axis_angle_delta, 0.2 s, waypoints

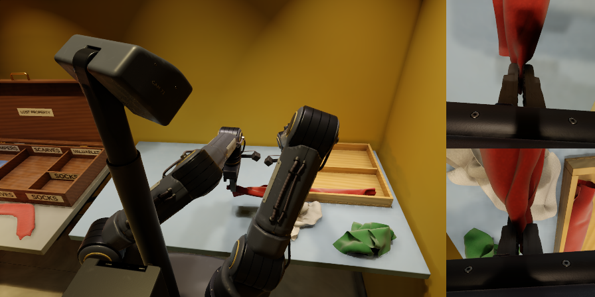R 443 -325 908, 0 -21 -98, 100 0 0, 4. L 440 -84 907, 0 0 -100, -100 0 0, 5. Base. Camera -357 -236 1634, 81 18 -56, 18 -98 -7

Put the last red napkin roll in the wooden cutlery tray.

right position: 0.0 -0.1 0.0; rotation: 0.83 -0.35 -0.44 0.8; gripper: 0.4
left position: 0.0 -0.1 0.0; rotation: 0.13 0.16 -0.98 0.6; gripper: 0.6
base: 0.0 -5.9 0.0
